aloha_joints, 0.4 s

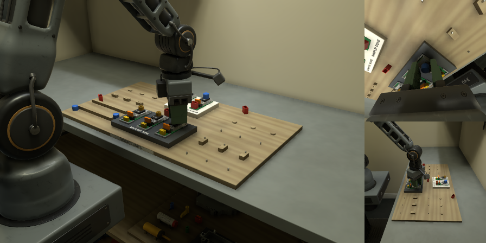R joints 10 14 123 0 42 34, 421 -61 60, 1 0 -100, -68 -73 0, 25. Torso joints 462. Base. Camera -215 -549 426, 72 54 -43, 59 -81 -2
[0.166, 0.243, 2.154, -0.002, 0.739, 0.586, 0.27, 0.462, 0.000, 0.000, 0.000]

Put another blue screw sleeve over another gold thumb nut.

[0.164, 0.204, 2.144, -0.002, 0.786, 0.584, 0.25, 0.462, 0.000, 0.000, 0.000]
